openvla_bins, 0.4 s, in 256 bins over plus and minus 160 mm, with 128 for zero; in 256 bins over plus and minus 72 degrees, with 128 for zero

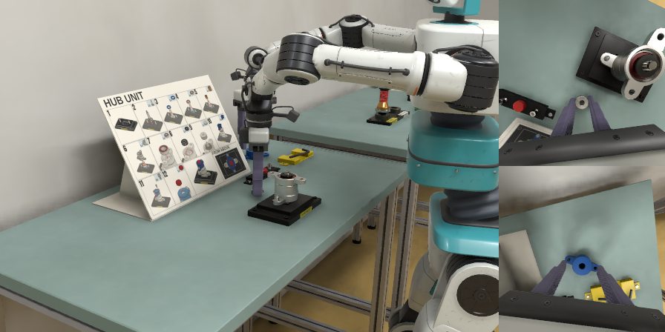R 15 -71 1768, -2 95 31, 80 -17 57, 76. L 21 57 1479, -2 95 31, -2 31 -95, 31. Base. Camera 531, 2 -95 -31

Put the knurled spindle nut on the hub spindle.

128 128 128 128 128 128 151 141 80 94 129 88 115 1 128 128 128
